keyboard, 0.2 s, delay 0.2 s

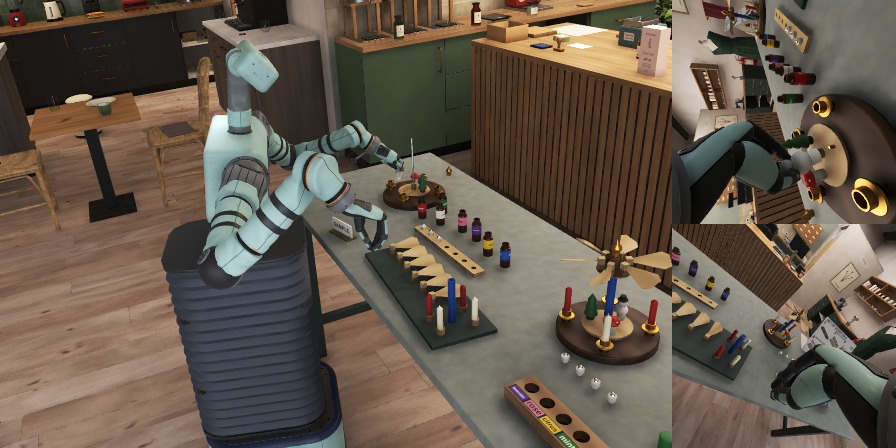R 15 617 1109, 0 100 0, 100 0 2, 0, tips 12 36 104, 18 44 105, 3 41 105. L 140 812 1983, 45 76 47, -74 1 68, 3, tips 13 -29 104, 14 -52 105, 6 -38 52. Base. Camera 928, -4 45 89, 100 10 0

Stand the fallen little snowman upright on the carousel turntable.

L> d2 f9 s2 i3 e1 l3 x3
